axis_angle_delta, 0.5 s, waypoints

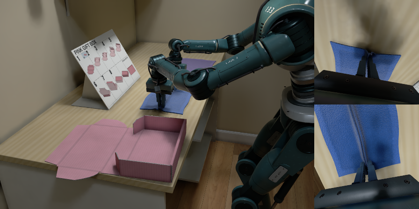R 521 -179 825, 1 18 -98, 100 -3 1, 8. L 523 20 825, -1 -17 -99, 100 -3 0, 7. Base. Camera 151 1225 1441, 28 -85 -44, -95 -30 -2

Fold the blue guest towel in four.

right position: 1.4 -0.1 3.9; gripper: 0.8
left position: 1.5 0.0 3.9; rotation: 0.27 -0.84 0.46 0.1; gripper: 0.5
base: 0.0 0.0 0.0
